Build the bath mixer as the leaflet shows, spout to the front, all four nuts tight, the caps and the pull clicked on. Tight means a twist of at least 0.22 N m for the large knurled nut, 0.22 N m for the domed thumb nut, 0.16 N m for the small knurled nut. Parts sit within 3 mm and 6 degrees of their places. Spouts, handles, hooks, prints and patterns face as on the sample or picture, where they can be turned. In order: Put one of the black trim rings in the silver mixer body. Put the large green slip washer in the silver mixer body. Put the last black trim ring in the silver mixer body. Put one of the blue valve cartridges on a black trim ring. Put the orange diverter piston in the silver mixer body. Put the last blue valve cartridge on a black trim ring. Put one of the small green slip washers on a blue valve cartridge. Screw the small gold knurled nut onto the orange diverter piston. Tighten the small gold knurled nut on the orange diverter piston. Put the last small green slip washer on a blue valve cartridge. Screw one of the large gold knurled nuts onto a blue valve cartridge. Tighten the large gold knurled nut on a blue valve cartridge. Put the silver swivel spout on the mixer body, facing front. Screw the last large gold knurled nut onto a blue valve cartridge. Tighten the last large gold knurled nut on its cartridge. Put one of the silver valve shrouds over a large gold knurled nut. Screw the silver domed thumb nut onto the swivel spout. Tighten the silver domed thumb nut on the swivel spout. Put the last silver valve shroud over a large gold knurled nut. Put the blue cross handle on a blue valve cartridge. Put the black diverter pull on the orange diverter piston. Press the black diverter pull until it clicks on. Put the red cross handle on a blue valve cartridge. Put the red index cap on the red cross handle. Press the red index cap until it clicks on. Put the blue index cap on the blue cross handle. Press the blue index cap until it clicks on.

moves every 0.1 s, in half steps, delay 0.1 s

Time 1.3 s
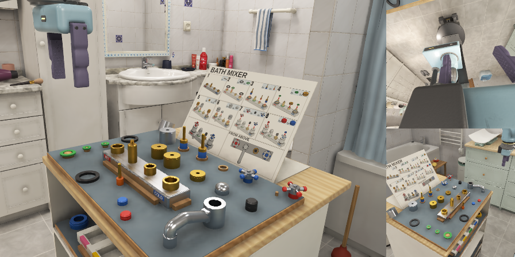C517 R456515361500600500567500425072e383456324

hold
B505500500
B516500500
B527499500
B529499500
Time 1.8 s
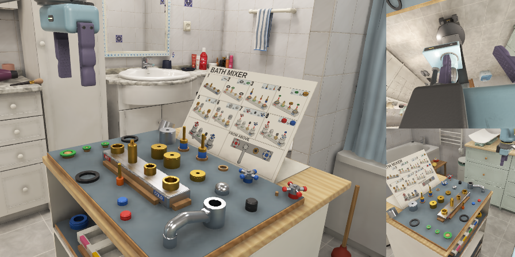C517 R459514363501600500567500425072e385456326

B518500500
hold
hold
hold
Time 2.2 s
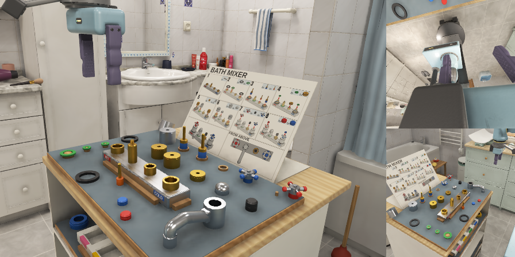C517 R464515368500600500567500425072e392456331

hold
hold
R498506513500498500500
R496514528
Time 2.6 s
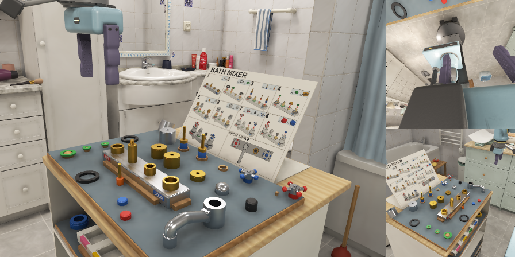C517 R464515368500600500567500425072e391456331

R493526554500496500500
R491538574500494500500
R488544587500492500500
R488546591500492500500
